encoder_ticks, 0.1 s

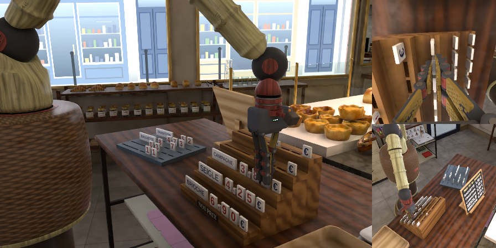R joints 49 41 30 67 1 42 -132, 490 -516 134, 1 0 -100, -99 13 -1, 5. Torso joints 372. Base. Camera -116 -1021 473, 56 79 -25, 81 -58 -2
2600,2509,2388,2805,2054,2529,552,5,372,0,0,2048

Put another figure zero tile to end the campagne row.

2600,2509,2387,2805,2054,2530,551,20,372,0,0,2048
